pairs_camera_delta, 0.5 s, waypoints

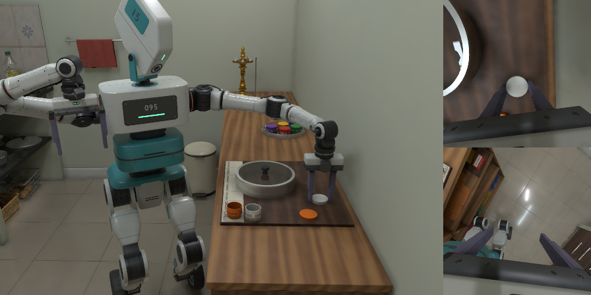R -445 -1 1243, 1 92 38, -92 16 -35, 128. L 355 181 1401, 1 93 38, 100 0 -3, 58. Base. Camera 1491, -1 -92 -38

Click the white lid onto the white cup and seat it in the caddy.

L: position x=-8 y=-23 z=-12 rotation rx=+0.0 ry=-3.1 rz=-1.2 grip=-10 | base forward=+0 left=+0 turn_left=+0.0
